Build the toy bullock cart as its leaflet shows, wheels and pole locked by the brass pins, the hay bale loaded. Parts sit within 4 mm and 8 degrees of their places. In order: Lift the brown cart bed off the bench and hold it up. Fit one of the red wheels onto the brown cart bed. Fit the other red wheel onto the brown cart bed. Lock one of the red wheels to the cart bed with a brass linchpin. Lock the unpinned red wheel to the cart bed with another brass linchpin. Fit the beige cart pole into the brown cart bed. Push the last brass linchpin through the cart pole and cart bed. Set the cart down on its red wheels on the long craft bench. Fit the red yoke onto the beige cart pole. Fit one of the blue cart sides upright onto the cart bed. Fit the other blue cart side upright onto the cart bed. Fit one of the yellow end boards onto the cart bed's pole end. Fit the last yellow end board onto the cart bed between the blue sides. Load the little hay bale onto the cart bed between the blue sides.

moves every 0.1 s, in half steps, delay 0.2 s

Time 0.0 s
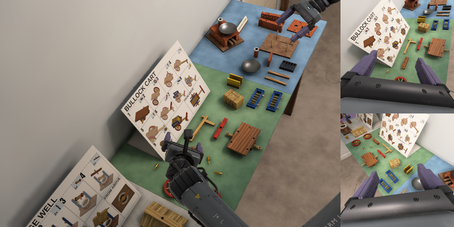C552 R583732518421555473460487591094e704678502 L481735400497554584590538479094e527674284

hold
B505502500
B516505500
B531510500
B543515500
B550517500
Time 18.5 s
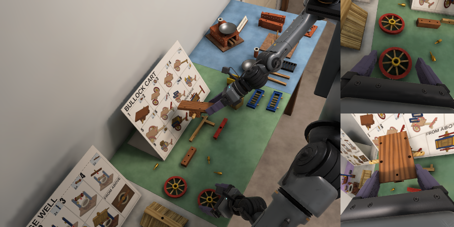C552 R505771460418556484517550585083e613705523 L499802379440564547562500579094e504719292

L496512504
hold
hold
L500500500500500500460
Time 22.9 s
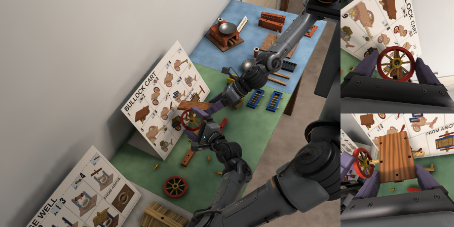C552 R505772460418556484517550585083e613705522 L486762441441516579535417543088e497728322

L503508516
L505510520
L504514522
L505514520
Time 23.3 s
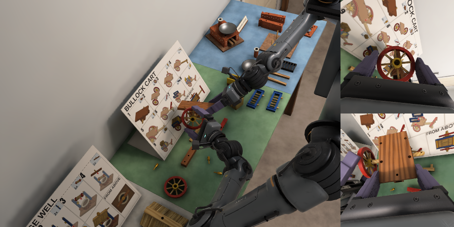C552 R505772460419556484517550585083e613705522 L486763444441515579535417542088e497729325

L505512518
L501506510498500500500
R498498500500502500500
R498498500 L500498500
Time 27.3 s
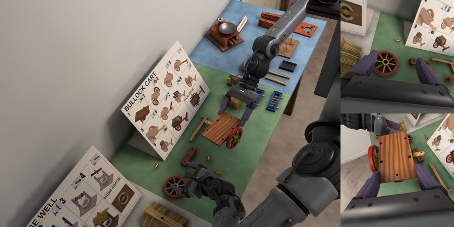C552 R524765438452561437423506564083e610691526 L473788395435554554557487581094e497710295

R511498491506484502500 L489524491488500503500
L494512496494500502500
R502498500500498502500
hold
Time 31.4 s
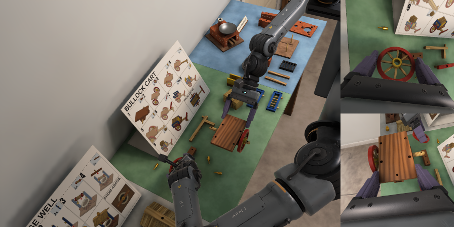C552 R527764435462565434413499549083e607689526 L472790409480580556567470567088e488698302

L521476548498514468500
L521476546498514468500
L523474546498516466500
L525476544498516466500
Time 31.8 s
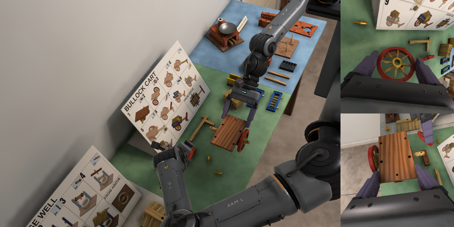C552 R527764435462565434413499549083e607689526 L476785418507583556565454560088e483696312

L525476544498514468500
L525476542498514468500
L525478538500516468500
L526478534500516468500
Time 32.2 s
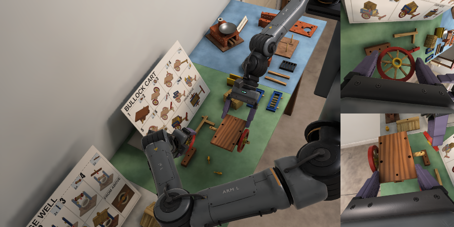C552 R527764435462565434413499549083e607689526 L482779428534578552558439554088e480696325

L528480530498514468500
L528480528498514468500
L528480524498516468500
L529482518498516468500
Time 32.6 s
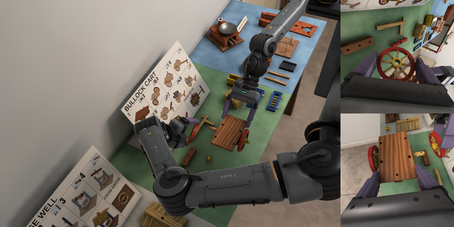C552 R527764435462565434413499549083e607689526 L487774436558567547547426549088e479697340

L529484512498514468500
L528486506500512470500
L526488500500512476500
L527492492499508486500
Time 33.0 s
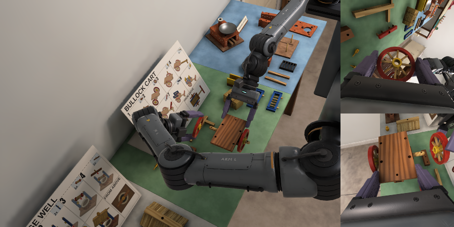C552 R527764435462565434413499549083e607689526 L494770440577551538532417545088e482696357

L527496488
L517498489500500498500
L506500496
hold
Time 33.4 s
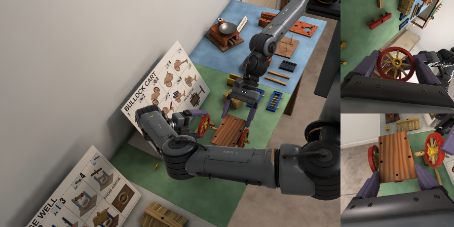C552 R527764435462565434413499549083e607689526 L500769439585541533525414544088e483697361

L500500500
hold
L502500498
L508502497500502500500
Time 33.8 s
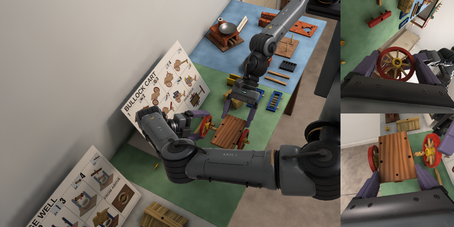C552 R527764435462565434413499549083e607689526 L501769438585541533525413544088e483697360

L510502495
L510500495
L512500495
L515500493
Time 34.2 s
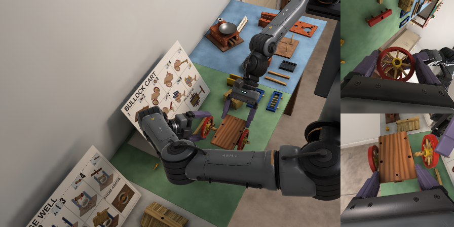C552 R527764435462565434413499549083e607689526 L502769438585541533525413543088e482698359

L517500489
L521500487
L523500488
L521500487
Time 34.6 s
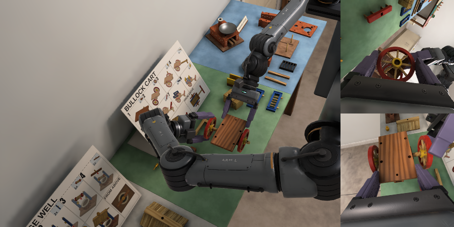C552 R527764435462565434413499549083e607689526 L505769436585541533525413543088e482699355

L513500491
L506500496
hold
hold
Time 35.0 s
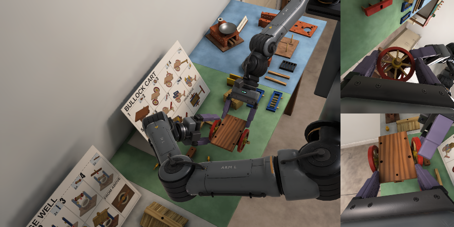C552 R528764435462565434413499549083e607689526 L509769433585541533525413543088e481701349

hold
L500500500500500500510
hold
hold
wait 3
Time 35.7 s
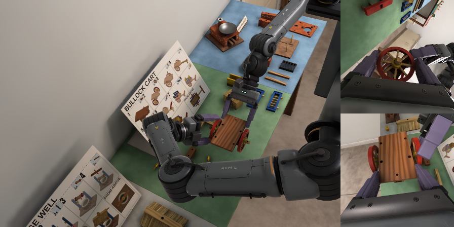C552 R527764435462565434413499549083e607689526 L509769433585541533525413543090e481701349

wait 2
L480494501
R500500500500498500500 L460490501502502502460
R498500500500494500500 L447488486505508510460
R498500500498490500500 L442488470509516519460
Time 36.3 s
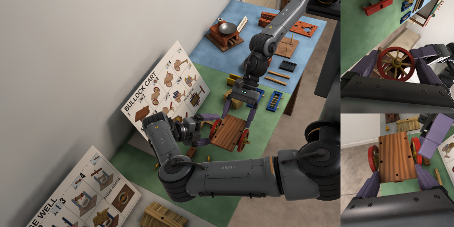C552 R528764435462565434413499549083e607689526 L508768433585541533525413543094e481700350

R500500498498486500500 L437490460510520525460
R498502500500482500500 L436494462512520527460
R498502502500478500500 L440500464512520529466
R498502502500476500500 L442504464512522529500
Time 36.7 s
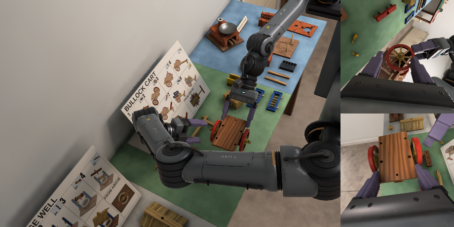C552 R527764435467565431410500543083e605688526 L495766428583550527540415535060e480689354

R498502502500476500500 L442510468512522527500
R498502500498476502500 L444514472512522527500
R498504500498476502500 L448518474512522529500
R498504502500476500500 L447522476512520529500
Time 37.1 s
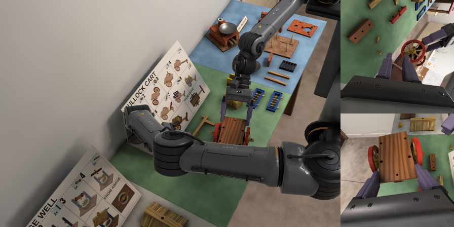C552 R527765435480565427403500526083e598687524 L482767420574564520561423519026e479680357

R498502502500476500500e459484487 L449524478512520527500
R498502502500476500500 L451526483512522527500
R500504502500476500500 L455530487512522527500
R500504502498478500500 L457534491514520529500e496506494
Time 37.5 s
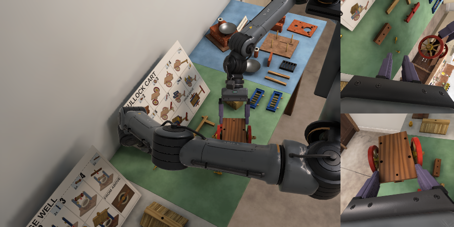C552 R527766435494565424400499507083e591684521 L470771415562577516578437500026e479676357

R498502502498480500500 L458536495514520529500e499516490
R498502502500480500500 L462538497512520527500e499520492
R500502502500484500500 L466540504512520527500e497524492
R498500502500488500500 L465538508512520529500e499518490
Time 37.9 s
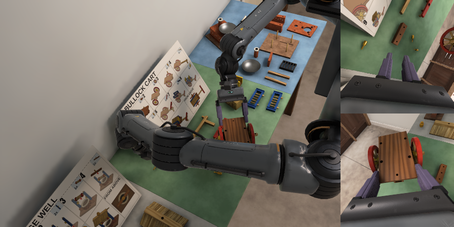C552 R526767436507564424401499490083e582681518 L461778413547587515588456481026e479677357

R500502502500490500500 L469540512512522529500
L473542514512522527500
R500500500498498500500 L475540518512518525500e500526494
L479536521512516523500e501528492
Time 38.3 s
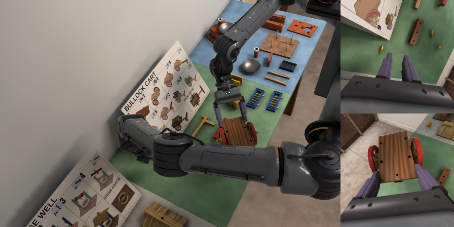C552 R526767436516565425402499479083e577680515 L453787414531594517590477463026e479681355

L485528519509514521500
L489522515507512515500
L493512510503506508500
hold
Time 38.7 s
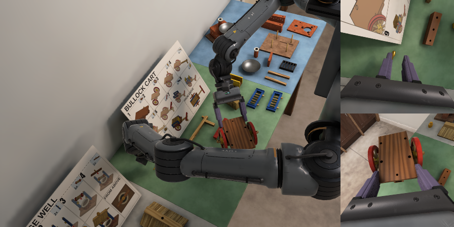C552 R526767436516564425402499478083e577680514 L449795418517596522587496450026e479686355

hold
hold
L502518502500502500500
L506534504
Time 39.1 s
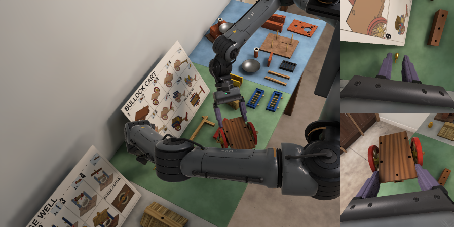C552 R526767436516564425402499478083e577680514 L448797419514596523585500448026e479687355

L508540507500502500500
L504534504
L502530502
L502526504
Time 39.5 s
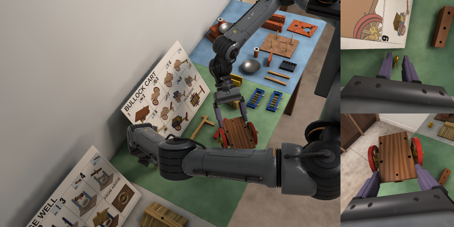C552 R526767436516564425402499478083e577680514 L449804420515596523585500447026e481691358

L502520502
L500512502
hold
L500504500500500500475
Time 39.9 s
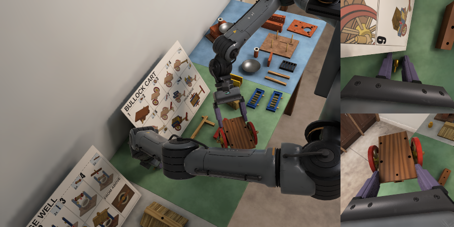C552 R526767436516564425402499478083e577680514 L449808421515596523585500447026e482695360

hold
hold
hold
hold
hold
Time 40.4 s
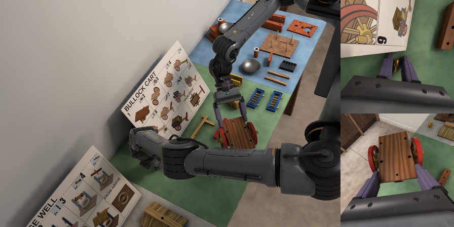C552 R526767436516564425402499478083e577680514 L449808421514596523585500447018e482695361

hold
hold
L504486498
L504464496502500498500
L501446486511504489500
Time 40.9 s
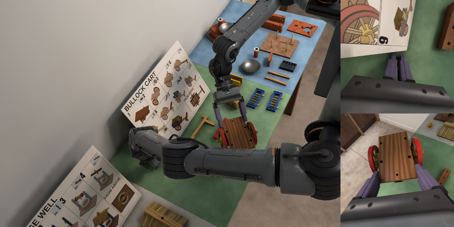C552 R526767436516564425402499478083e577680514 L449808421514596523585500447010e483696361

R498498500 L502440474517508479500
L510436471522508475500
L522434473524510474500
L530434476526510474500
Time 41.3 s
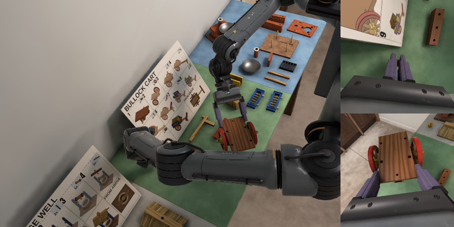C552 R526767436516564425402499478083e577680514 L450798418523593529583497444010e479689352

L536436478524510474500
L541436483524510474500
L545436485524510472500
L551440487524510472500
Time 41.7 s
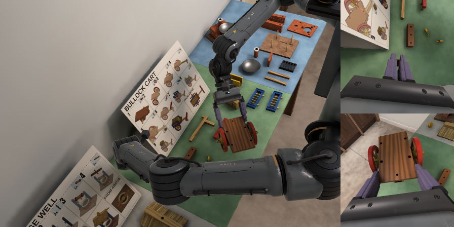C552 R526767436516564425402499478083e577680514 L456784413542580543578493438010e477684339

L557442490524508474500
L561444494524508474500
L561448494524510474500
L562452498524510474500
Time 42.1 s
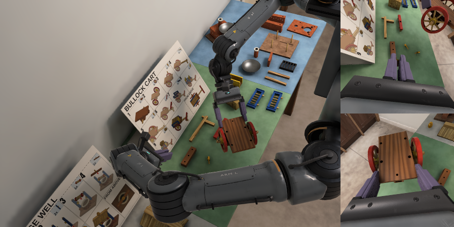C552 R526767436516564425402499478083e577680514 L467770410560561552571490431010e478683328

L564456502524510474500
L566462505524510474500
L566466509524508474500
L565472511524508474500
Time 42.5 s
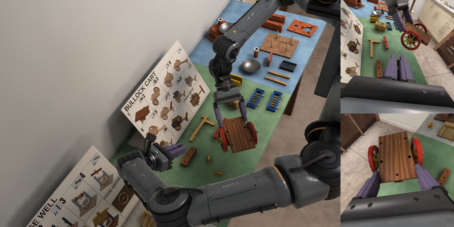C552 R526767436516564425402499478083e577680514 L481759409574538556564489424010e479686320

L563478514524510474500
L559486518524510474500
L557492520524508474500
L555500522524508474500
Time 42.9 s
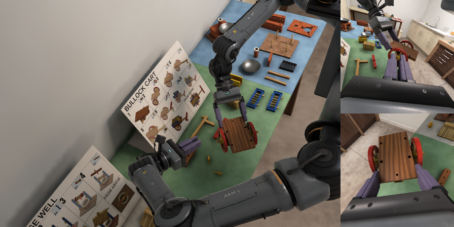C552 R526767436516564425402499478083e577680514 L495753411583512555556492418010e481694317

L550508526524508474500
L542514529522508477500
L534520524519506481500
L519528515511504487500
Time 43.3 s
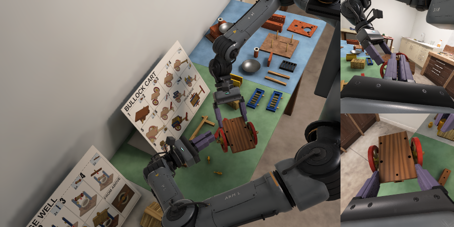C552 R526767436516564425402499478083e577680514 L507753416586486549549496413010e485707322

L506530506
L500520502
hold
hold
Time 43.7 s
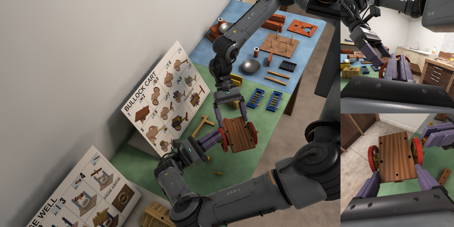C552 R526767436516564425402499478083e577680514 L512758420585473544546499411010e488717330

hold
L500506500502500502500
L500510500502500504500
L504506502
L508502503
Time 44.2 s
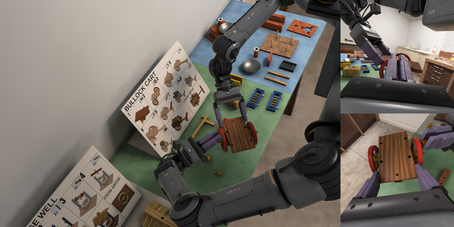C552 R526767436516564425402499478083e577680514 L512760420586473544546500411010e488717331

L508500503
hold
L496498500
L490498497
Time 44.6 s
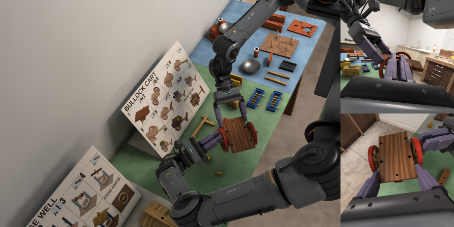C552 R526767436516564425402499478083e577680514 L513761421586474544546501411010e488717331

hold
hold
hold
hold
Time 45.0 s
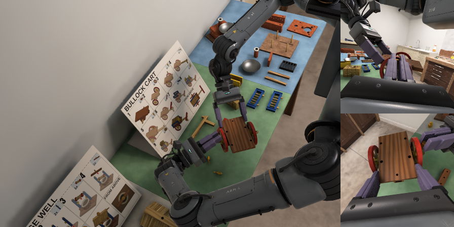C552 R526767436516564425402499478083e577680514 L512760420586474544546501411010e488717331

L498502502
L498506502
L500508500
L502506498
L500506500
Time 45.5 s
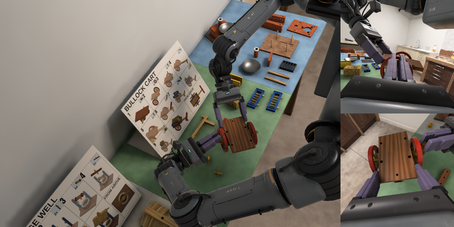C552 R526767436516564425402499478083e577680514 L512761420586474544546501411010e488717332

hold
hold
hold
L500512500
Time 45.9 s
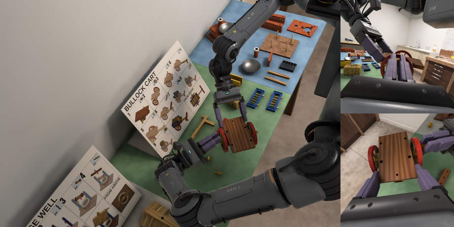C552 R526767436516564425402499478083e577680514 L512762420586474544546501411010e488717332

L502520500
L502514500
hold
hold
